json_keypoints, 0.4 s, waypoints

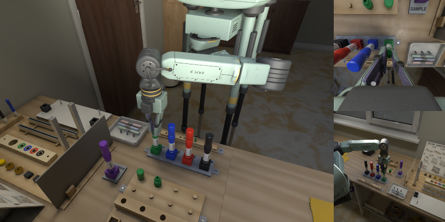R 629 22 875, 0 0 -100, 21 -98 1, 13. Base. Camera 1020 357 1355, -64 -46 -62, -57 82 -2
{"arm": {"points": [629.0, 22.5, 995.1, 625.9, 37.8, 875.1, 632.7, 6.1, 875.2]}, "base": [0.0, 0.0, 0.000]}

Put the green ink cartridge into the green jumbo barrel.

{"arm": {"points": [629.4, 22.2, 994.9, 624.4, 44.9, 874.9, 634.2, -0.8, 874.9]}, "base": [0.1, 0.0, 0.000]}
